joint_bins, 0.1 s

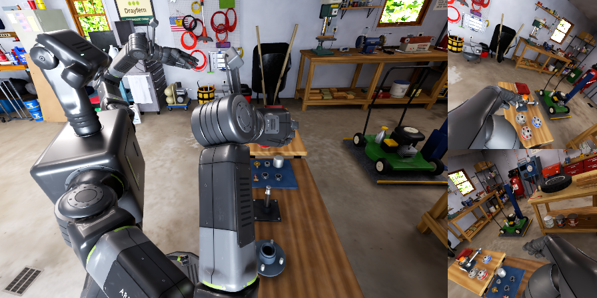R joints 76 56 -28 124 -98 80 -83, 411 -153 544, 17 82 -54, 97 -24 -5, 96, tips 15 -12 123, 21 106 124, 4 106 125, -13 107 122, -28 104 102. L joints 62 107 -12 133 81 -79 125, 338 394 582, 80 -36 -48, -39 -92 4, 96, tips 15 12 123, 21 -106 124, 4 -106 125, -13 -107 122, -28 -104 102. Torso joints 377. Base. Camera 206 -545 776, 21 79 -57, 96 -29 -4

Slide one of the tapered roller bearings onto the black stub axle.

129 127 127 128 127 129 129 255 128 128 128 128 128 128 128 128 128 128 128 128 128 128 128 130 128 125 128 128 129 127 255 128 128 128 128 128 128 128 128 128 128 128 128 128 128 128 128 130 134 125
